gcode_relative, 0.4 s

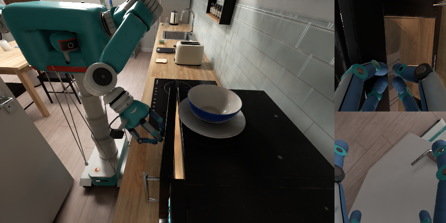R 326 -600 1381, 0 0 -100, 0 100 0, 126, tips 0 -73 123, 72 0 123, 0 72 123, -72 0 123. L 579 499 1171, 17 66 -73, 62 -65 -44, 13, tips 0 13 123, 13 0 123, 0 -13 123, -13 0 123. Camera 871 514 1510, -77 2 -64, -1 100 4

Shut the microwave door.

T2 G91 G1 X13.6 Y22.3 Z0.8 A3.0 B-0.2 C0.1 S13.0
